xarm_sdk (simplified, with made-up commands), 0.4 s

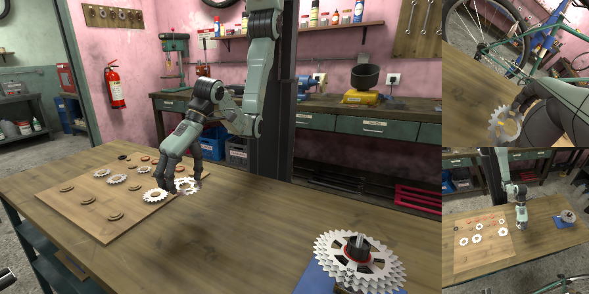R 651 -97 124, 1 -2 -100, 91 -41 2, 70, tips 20 13 149, 30 101 150, 8 104 150, -14 52 67. Base. Camera 1150 226 450, -86 -36 -37, -37 93 -5
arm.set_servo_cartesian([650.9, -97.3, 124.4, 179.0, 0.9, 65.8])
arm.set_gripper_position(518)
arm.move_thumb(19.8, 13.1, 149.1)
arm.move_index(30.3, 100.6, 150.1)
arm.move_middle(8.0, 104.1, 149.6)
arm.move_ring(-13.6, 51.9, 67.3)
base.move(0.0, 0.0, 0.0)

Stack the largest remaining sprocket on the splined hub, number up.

arm.set_servo_cartesian([682.8, 7.7, 143.4, 179.5, 0.5, 86.7])
arm.set_gripper_position(411)
arm.move_thumb(20.3, 19.3, 148.9)
arm.move_index(30.3, 100.1, 150.2)
arm.move_middle(8.0, 98.7, 148.9)
arm.move_ring(-13.6, 51.1, 67.8)
